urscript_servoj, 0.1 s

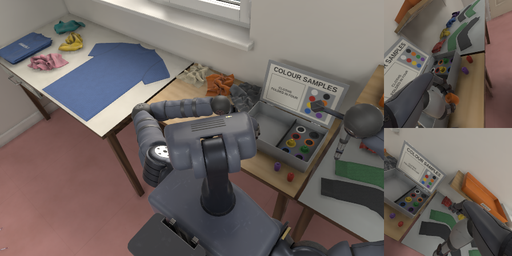R joints 122 50 -84 123 -91 93 -107, 443 -161 352, 0 0 -100, 100 0 0, 96, tips 15 -12 123, 21 106 124, 4 106 125, -13 107 122, -28 104 102. L joints 61 61 -61 125 73 -64 12, 455 161 121, 0 0 -100, -65 76 0, 18, tips 14 -27 124, 25 -61 126, 6 -60 125, -10 -42 56, -22 -41 51. Torso joints 603. Base. Camera -165 -187 1006, 45 49 -75, 64 -76 -11
servoj([2.1366, 0.8763, -1.4747, 2.1476, -1.5949, 1.6281, -1.8735]) # right
rq_move(0) # right
set_thumb([0.015, -0.012, 0.123]) # right
set_index([0.021, 0.106, 0.124]) # right
set_middle([0.004, 0.106, 0.125]) # right
set_ring([-0.013, 0.107, 0.122]) # right
set_little([-0.028, 0.104, 0.102]) # right
servoj([1.0572, 1.0624, -1.0677, 2.1840, 1.2760, -1.1093, 0.2020]) # left
rq_move(207) # left
set_thumb([0.014, -0.027, 0.124]) # left
set_index([0.025, -0.061, 0.126]) # left
set_middle([0.006, -0.060, 0.125]) # left
set_ring([-0.010, -0.042, 0.056]) # left
set_little([-0.022, -0.041, 0.051]) # left
set_torso([0.603])
set_base([0.000, 0.000, 0.0000])

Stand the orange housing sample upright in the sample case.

servoj([2.1354, 0.8769, -1.4754, 2.1466, -1.5958, 1.6271, -1.8749]) # right
servoj([1.1017, 1.0039, -1.0623, 2.1689, 1.2433, -1.1712, 0.2990]) # left
rq_move(246) # left
set_thumb([0.016, -0.040, 0.121]) # left
set_index([0.023, -0.052, 0.123]) # left
set_middle([0.006, -0.056, 0.124]) # left
set_little([-0.021, -0.041, 0.051]) # left
set_base([0.000, 0.000, -0.0006])
